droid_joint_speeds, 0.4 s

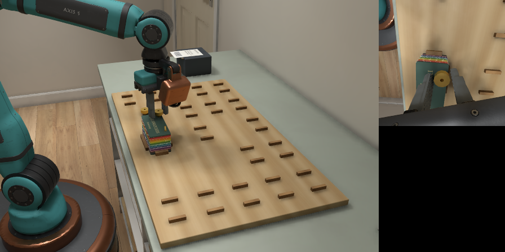R joints -1 -16 121 -1 76 50, 479 2 89, 0 -1 -100, 76 65 -1, 31. Camera 665 -916 565, -9 87 -49, 99 11 0

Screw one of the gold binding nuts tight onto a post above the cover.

[0.01, -0.01, 0.00, 0.02, -0.01, -1.97, 0.72]
